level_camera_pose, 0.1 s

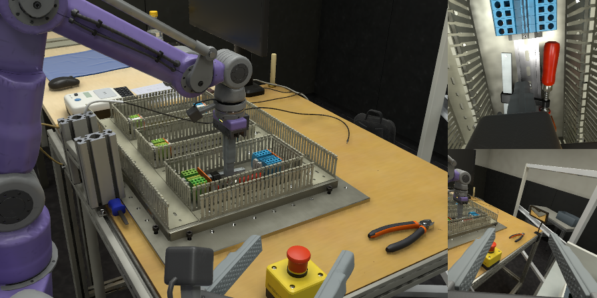R 68 296 361, 49 7 87, 86 -17 -47, 80. L 13 543 959, 0 100 0, 48 0 -88, 0. Camera 593, 0 45 89, 100 0 0
R517574340549507587586483453080 L503636490500600500548500412000

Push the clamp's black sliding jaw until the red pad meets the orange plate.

L503637490500600500548500412000
